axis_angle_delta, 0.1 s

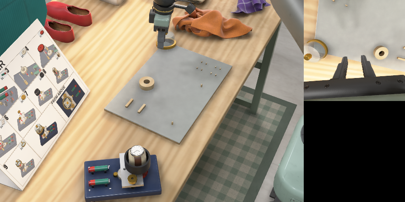R 648 -106 120, 0 8 -100, -36 93 8, 31. Base. Camera 121 909 1027, 33 -60 -73, -87 -49 0

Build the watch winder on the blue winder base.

position: 2.2 -5.6 -0.7; rotation: 0.05 0.07 -1.00 13.0
